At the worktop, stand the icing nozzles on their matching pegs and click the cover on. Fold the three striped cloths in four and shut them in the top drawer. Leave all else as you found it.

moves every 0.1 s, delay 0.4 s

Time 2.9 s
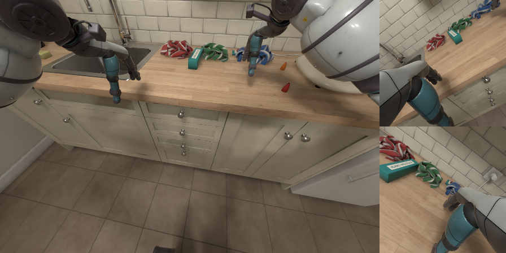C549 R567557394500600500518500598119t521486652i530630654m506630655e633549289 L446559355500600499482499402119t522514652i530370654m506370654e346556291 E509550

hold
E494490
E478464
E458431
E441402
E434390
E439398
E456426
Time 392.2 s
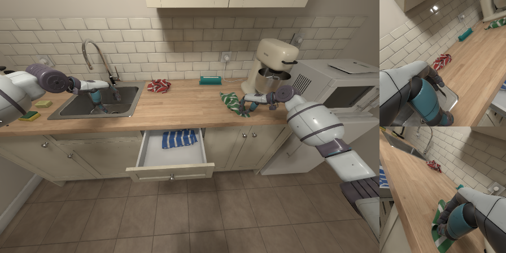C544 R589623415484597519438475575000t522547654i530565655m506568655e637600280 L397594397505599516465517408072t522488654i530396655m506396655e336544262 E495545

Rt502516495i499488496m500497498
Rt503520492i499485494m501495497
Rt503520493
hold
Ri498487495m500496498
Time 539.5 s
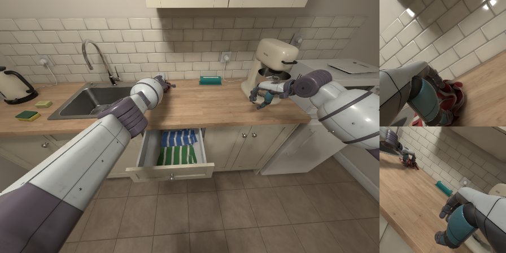C544 R595596401492596525468473591036t521529654i530586655m505586655e656579264 L451621495491584554513554417064t521484653i530400655m506400654e447565333 E495545

L505500487e475507493
L504501487
L503501488
L502500489
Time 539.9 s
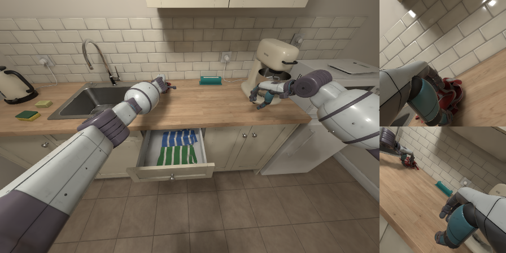C544 R595596401492596525468473591036t521529654i530586655m505586655e657579264 L452620489491584554513555417064t521484653i530400655m506400654e427575329 E495545

L502499492
L502500494
L501501497
hold
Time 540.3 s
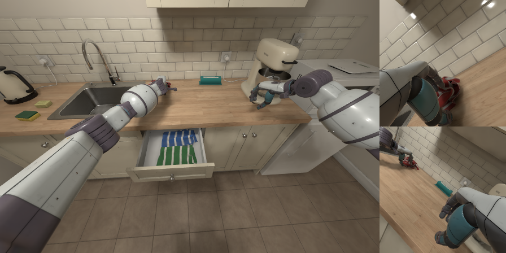C544 R595596401492596525468473591036t521529654i530586655m505586655e657579264 L454621484491584554513555417064t521484653i530400655m506400654e419578326 E495545

hold
hold
L500497503
L499494506
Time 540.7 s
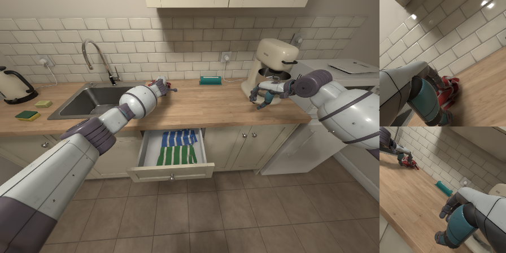C544 R595596401492596525468474591036t521529654i530586655m505586655e657579264 L454621482491584554513554417064t521484653i530400655m506400654e417579325 E495545

L498493509
L496496512
L495498517
L494499519
L495500518
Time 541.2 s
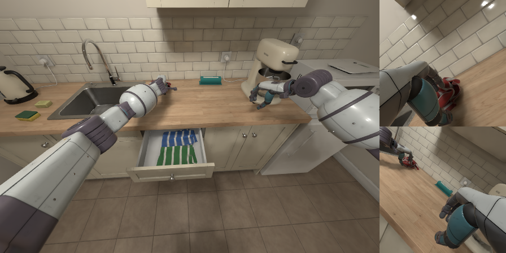C544 R595596401492596525468474591036t521529654i530586655m505586655e657579264 L453619484491584554513554417064t521484653i530400655m506400654e420577326 E495545

L495500516
L497500512
L498503507500500500500
L499506504
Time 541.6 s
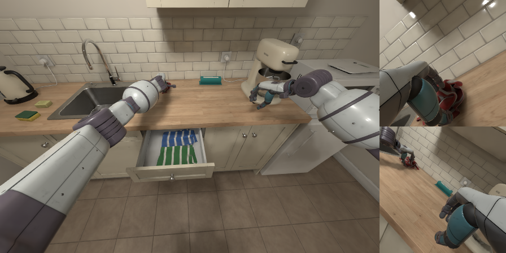C544 R595596401492596525468474591036t521529654i530586655m505586655e657579264 L451618492492584553513554417064t521484653i530400655m506400654e431571330 E495545

L499507501e530490503
L500505500
L499506499e502502500
L499505499e499503499
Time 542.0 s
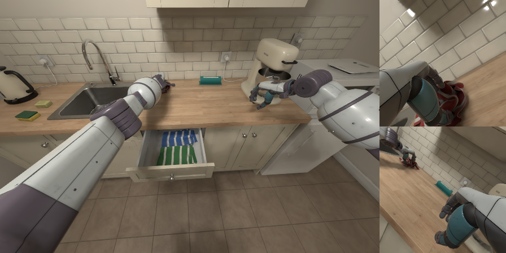C544 R595596401492596525468474591036t521529654i530586655m505586655e657579264 L450620496492584553513554417064t521484653i530400655m506400654e446565333 E495545

Le499501499
Lt500503500
L499503500
Lt500504500e500501500
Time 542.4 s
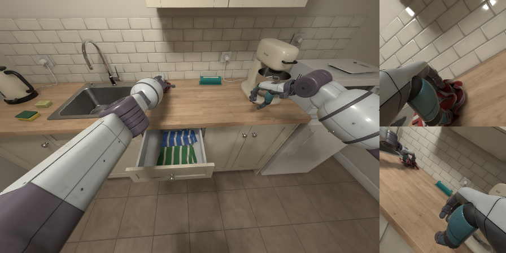C544 R595596401492596525468473591036t521529654i530586655m505586655e657579265 L450621495492584554513554417062t521482653i530400655m506400654e449564333 E495545

Lt500505500
hold
Lt499506500
L500502499t499506501
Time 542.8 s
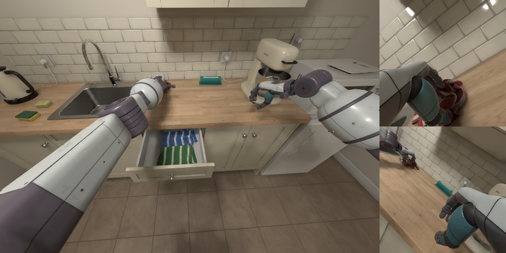C544 R595596401492596525468474591036t521529654i530586655m505586655e657579265 L450621495492584553513554417061t522482653i530400655m506400654e448565333 E495545

L501502497
L501503494t500506501e464510495
L502503491e463509494
L502504489t500507500e466509493
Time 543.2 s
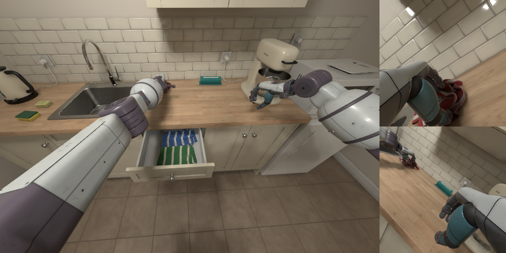C544 R595596401492596525468473591036t521529654i530586655m505586655e657579265 L450621495492584553513554417062t521483653i530400655m506400654e446565333 E495545

L503505489t500508500e473509493
L503505490e479507494
L503505491t500509500
L502505493
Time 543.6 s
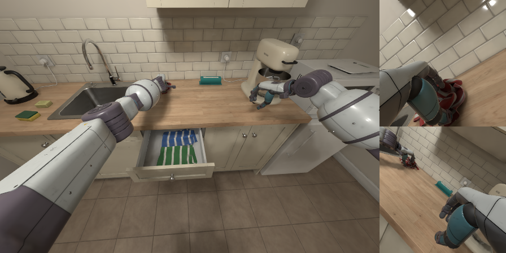C544 R595596401492596525468473591036t521529654i530586655m505586655e657579265 L451621492491584554513554417062t521482654i530400655m506400654e432569331 E495545

L502505495501500500500
Lt500511499
L500505499500500500500
hold
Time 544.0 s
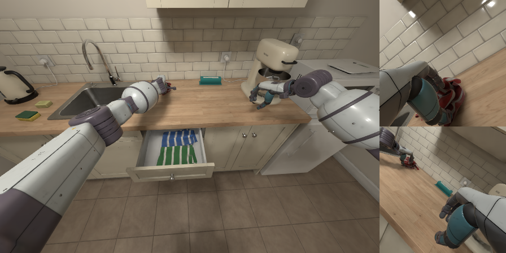C544 R595596401492596525468473591036t521529654i530586655m505586655e657579265 L452621488492584554513554417061t521482653i530400655m506400654e424571330 E495545

L500504500t500511500
Lt500511500
L501505496t500511501
L503505491
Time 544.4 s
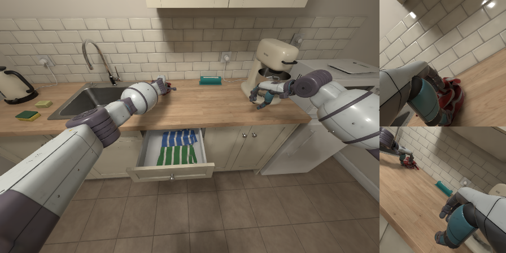C544 R595596401492596525468473591036t521529654i530586655m505586655e657579265 L452621488492584554513555417063t521483652i530400655m506400654e423572329 E495545

L504505485t500511501
L506506481
L506506480
L507507481e480506491
L508507481
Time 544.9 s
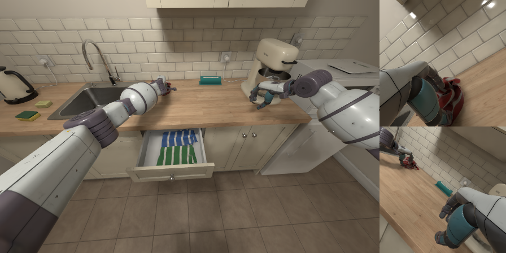C544 R595596401492596525468473591036t521529654i530586655m505586655e657579265 L453621485492584554513555417064t521484653i530400655m506400654e418573327 E495545

L508507481
L508507480
L508507481
L509507481t501512499
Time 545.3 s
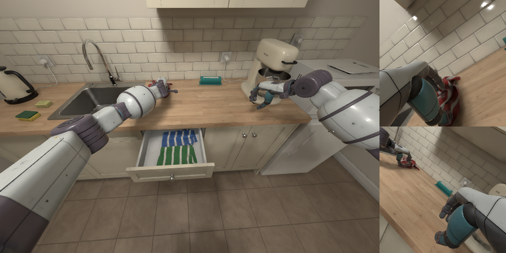C544 R595596401492596525468473591036t521529654i530586655m505586655e657579265 L455621477492584554513555418063t521484654i530400655m506400654e409575324 E495545

L509507481
L509506481t501513499e489504493
L510506481
L510506481
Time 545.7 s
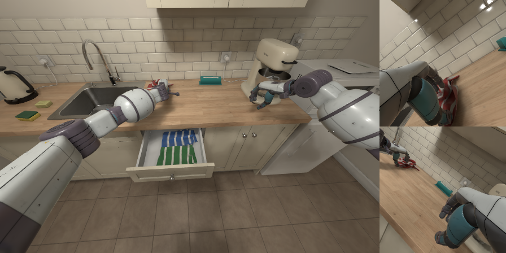C544 R595596401492596525468473591036t521529654i530586655m505586655e657579265 L458621470492584554513555417063t521483654i530400655m506400654e405578321 E495545

L511506481
L510506483
L509506485
L507506488t500511501
